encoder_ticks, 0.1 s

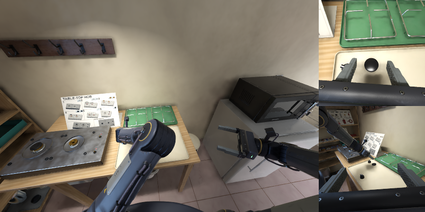R joints 59 7 13 113 58 92 44, 364 -278 314, 41 90 -12, 91 -41 3, 110. L joints -52 68 -75 115 124 37 83, 567 204 102, 70 1 -71, 1 -100 -1, 64. Torso joints 500. Base. Camera 59 -1 727, 79 1 -61, 2 -100 0
2721,2128,2191,3335,2704,3099,2551,110,1458,2822,1192,3358,3459,2471,2987,64,500,0,0,2048

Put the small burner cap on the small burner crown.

2721,2127,2191,3335,2704,3100,2551,110,1479,2861,1213,3355,3518,2496,2951,63,500,0,0,2048
